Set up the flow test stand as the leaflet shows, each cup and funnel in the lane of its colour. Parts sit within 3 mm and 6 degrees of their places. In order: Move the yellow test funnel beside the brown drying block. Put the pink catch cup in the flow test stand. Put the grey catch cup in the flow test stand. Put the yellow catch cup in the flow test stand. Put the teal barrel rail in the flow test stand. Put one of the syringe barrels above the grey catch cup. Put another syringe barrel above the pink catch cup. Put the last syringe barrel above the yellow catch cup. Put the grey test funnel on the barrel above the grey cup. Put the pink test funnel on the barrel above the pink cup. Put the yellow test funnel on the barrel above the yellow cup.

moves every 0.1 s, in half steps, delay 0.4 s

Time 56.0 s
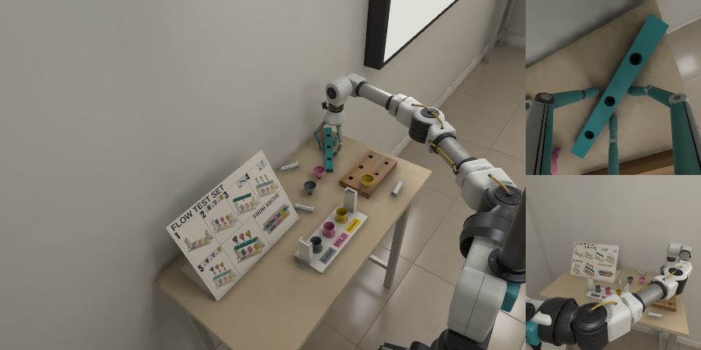C544 R542777572491600501599509490058t500464700i531518699m470518699e612705507

Rt500505499i495497499m504497499
Rt500505499m505497499
Rt500505499i496497499m504497499
hold
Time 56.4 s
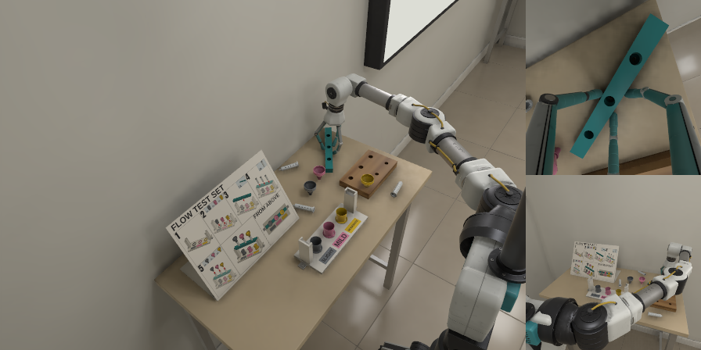C544 R542777572491600501599509490044t500471699i524514699m476514699e612705507

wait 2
R501478494
R501458494
R501428494
R502402492502502500500
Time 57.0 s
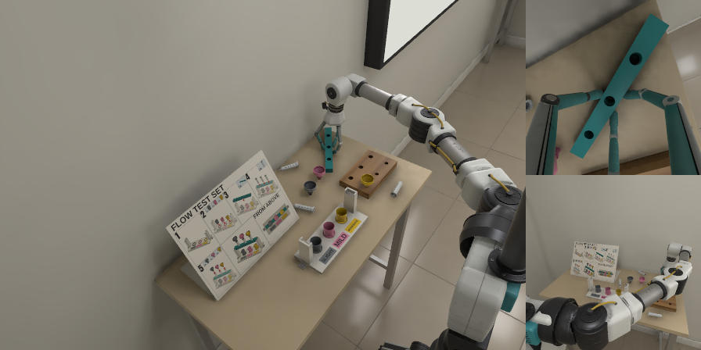C544 R542777572491600501599509490038t500473699i521513699m479513699e612705507

R500378484502504500500
R498366465502508500500
R494378427502512502500e545448502
R490400389503516505500e570464508
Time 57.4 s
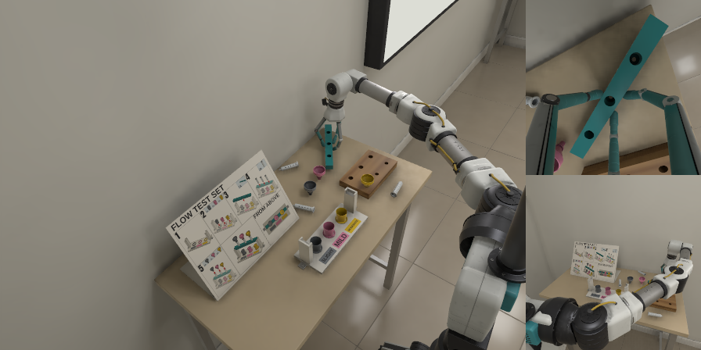C544 R542771572491600501599509490038t500473699i520513699m479513699e612703507

R487430358503520505500
R484450341503522507500
R482466334503524507500
R482474332500526508500
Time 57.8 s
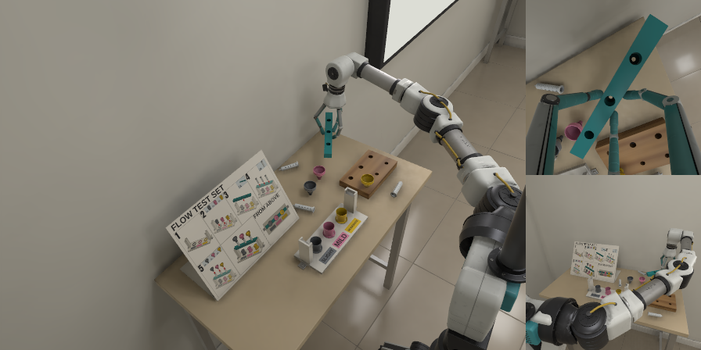C544 R541751566490599503598510485037t500473699i520513699m479513699e615695507

R482480332500526508500
R482484332500528508500
R480486332500528508500e510492500
R480488332500528510500
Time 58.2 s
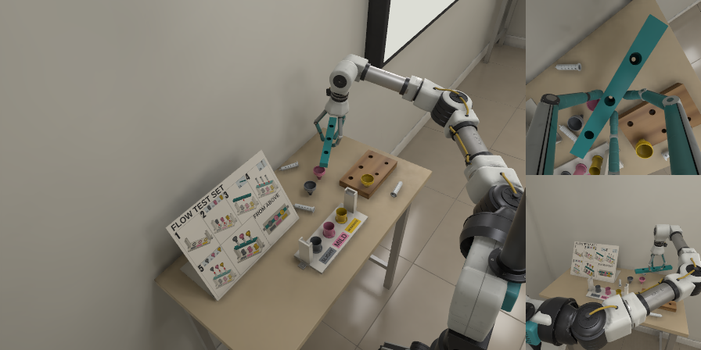C544 R538743542487599507595514474037t500474699i520513699m479513699e628692508

R482490332500526510500
R482492332500526510500
R482494332500524510500
R480494334500524510500e446478494
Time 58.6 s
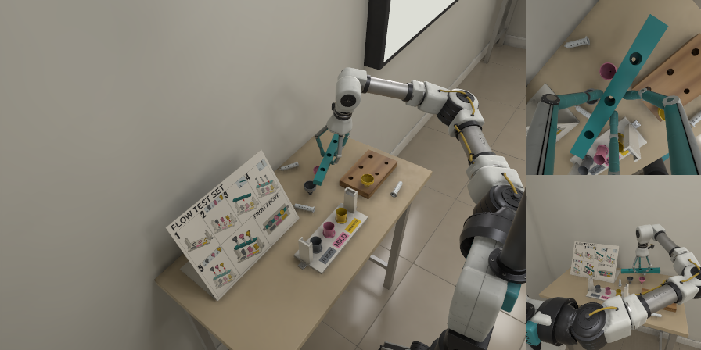C544 R535741515484598511589519459037t500474699i520513699m479513699e633692508

R483496338500522508500
R483498349500520508500
R487504366499514506500
R488510391499510504500
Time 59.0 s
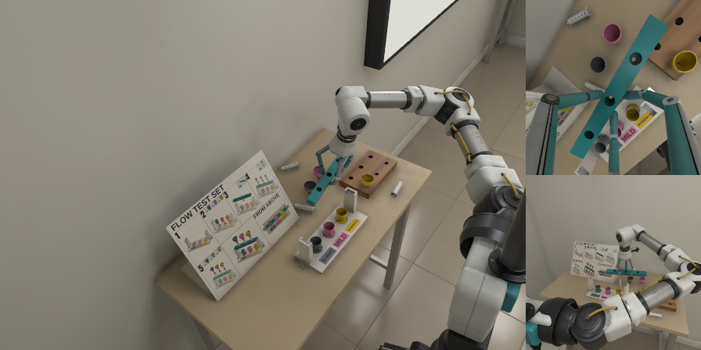C544 R531740488480597515581525447037t500474699i520513699m479513699e628689507

R492520424499508504500
R496526454
R501522478
hold
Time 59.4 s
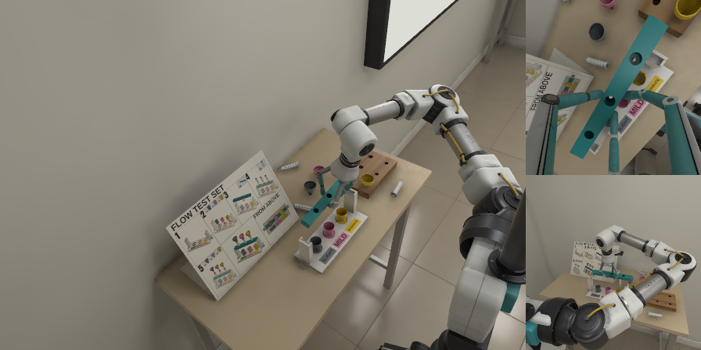C544 R528741465477596517574529439037t500474699i520513699m479513699e616685505

R501502496498500500500
hold
R500498498
hold
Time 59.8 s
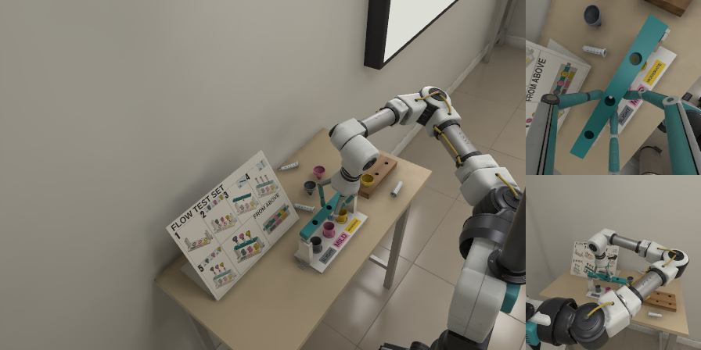C544 R528745458476595518572530437037t500474699i520513699m479513699e609685504

hold
hold
R500498498
hold
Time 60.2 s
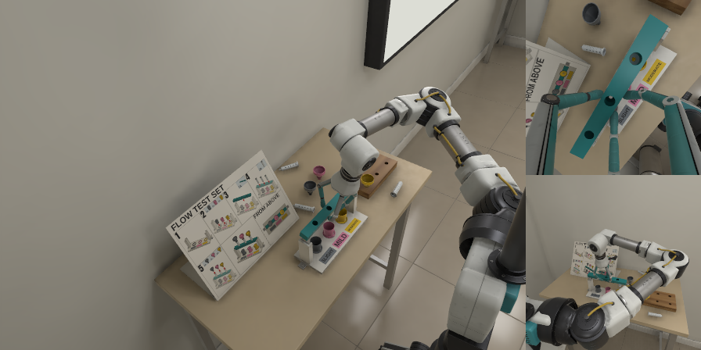C544 R528745458476596517572529437037t500474699i520513699m479513699e609685504

hold
R502504498
R504512501
R504516501
R502516500
R502510498
R504506501502500498500
R504504499503500497500
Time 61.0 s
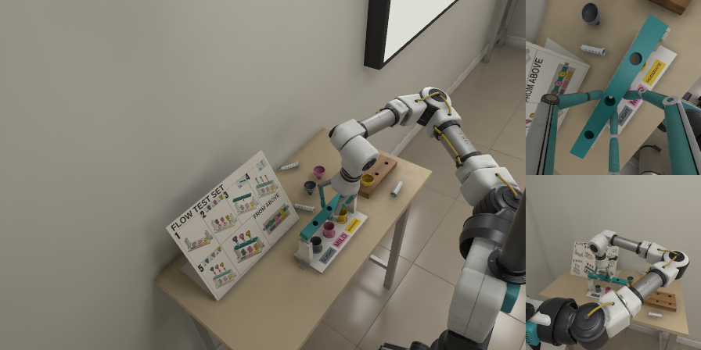C544 R528746458476596517572529437037t500474699i520513699m479513699e610686504

R503504497505500495500
R504504493
R506502491
R504500493497502495500e502496500
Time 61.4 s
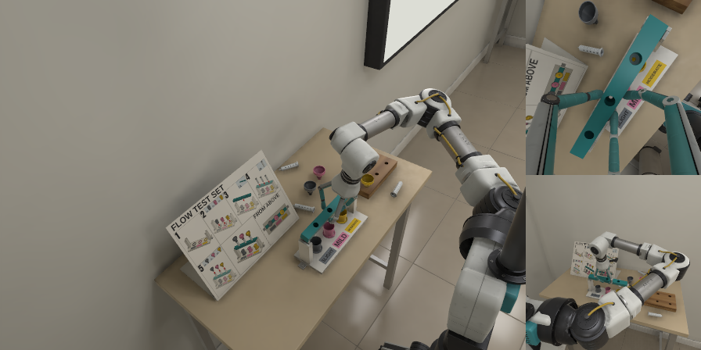C544 R528749459476596517572529437037t500474699i520513699m479513699e610687505

R501498496492502492500
R496498499489500487500
R494500501487500485500
R493504503485500482500
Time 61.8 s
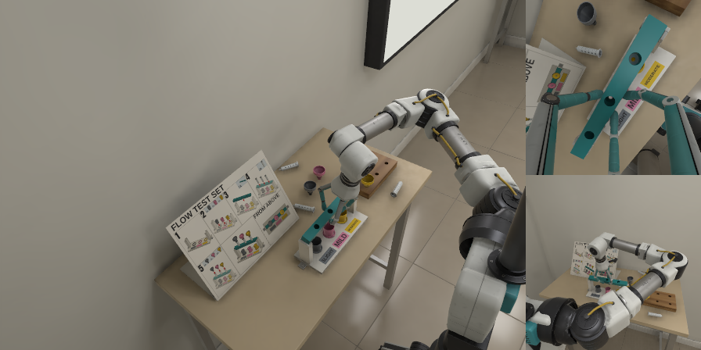C544 R529750458479596519573529437037t500474699i520513699m480513699e609687504

R491506502485500482500
R493508503489500487500
R496508501492500490500
R498504500
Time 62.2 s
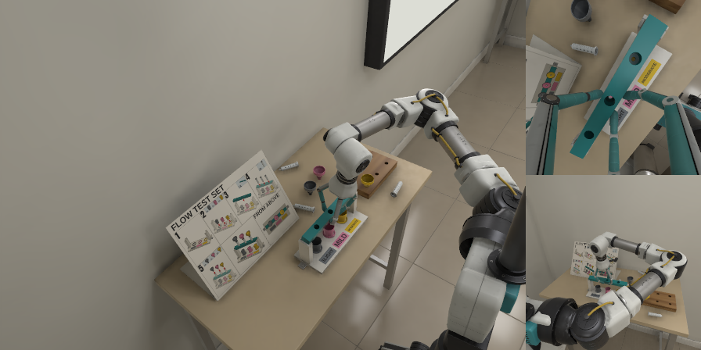C544 R529750458484598514574521436037t500473699i520513699m480513699e608687504

hold
hold
hold
R500500498t500502500i499499500m501499500
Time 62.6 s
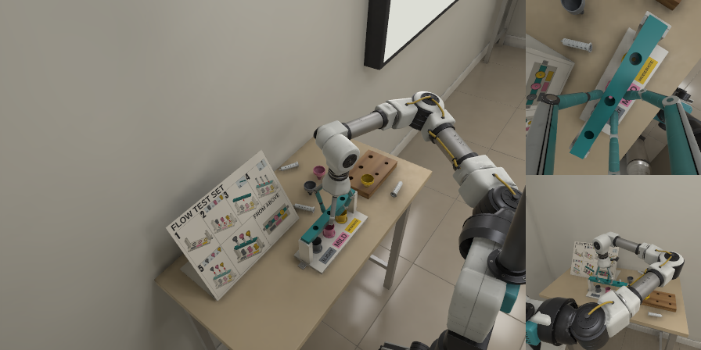C544 R528752459493599507575510435037t500474699i520513699m480513699e605689504

R500502498t500501500i500500501m501500500
R500500498t500499500i501500500m499500500
Rt500498500i502501500m498501500
R500496498t500497500i503501500m497501500
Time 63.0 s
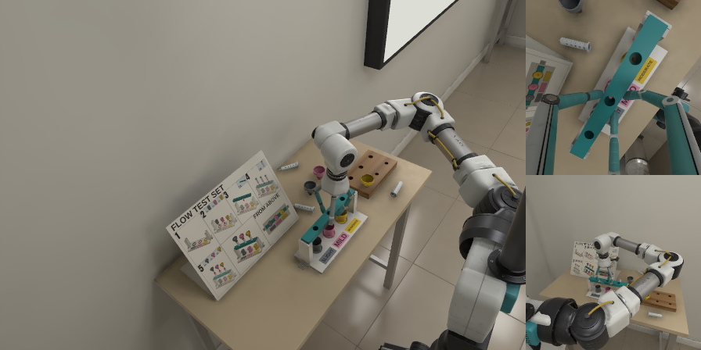C544 R528752459494600506575509435037t500473699i520513699m480513699e605689504

R501490496t500497500i503501500m497501500
R502474492t500496500i507502500m494502500
R502458492
R497444505503496505500t500498500m496501501
R488444526506492512500m498500501
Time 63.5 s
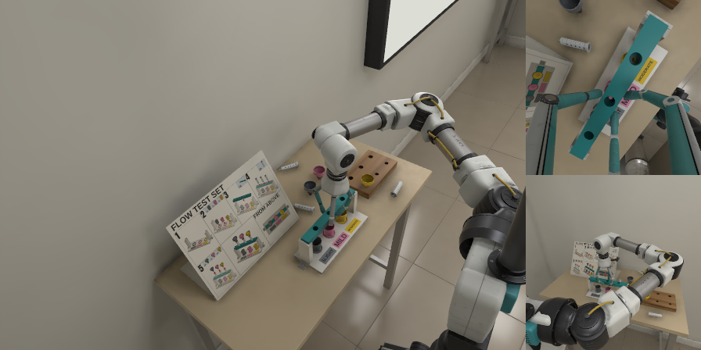C544 R528753459494600506575509435041t500471700i521515699m478515699e605689504

R474480562511482523500i501500500
R461526594517474535500
R454566615523468542500e601554527
R453582617527468545500e600558520
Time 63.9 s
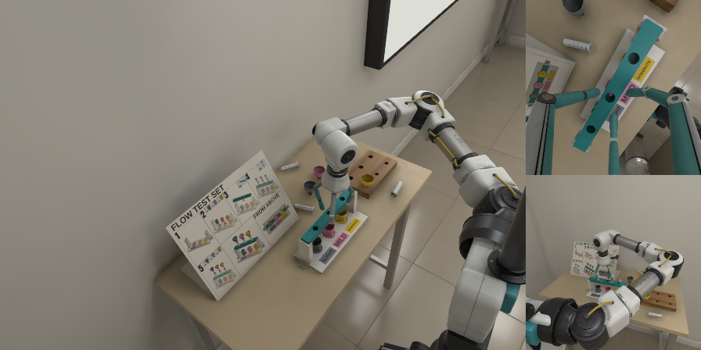C544 R528747459493600507575509435052t500467700i528517699m473517699e605687503

R459580601528472539500
R465574582524478532500
R474564554518484522500
R481554531511490515500
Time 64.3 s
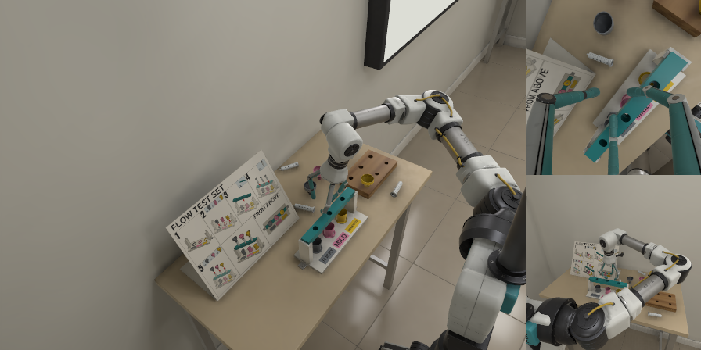C544 R521749472477596512580526446054t500467700i529517699m472517700e615690506

R492534510
R496516501503498505500
hold
hold
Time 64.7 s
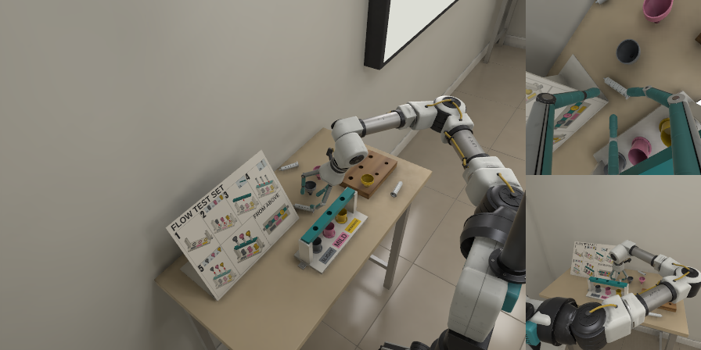C544 R514761488457588520579547462054t500467700i529517699m472516700e626698508

hold
R498510498t500505500i496498500m505497500
R497520497502500500500
R497530497t500505500i496498500m505497500
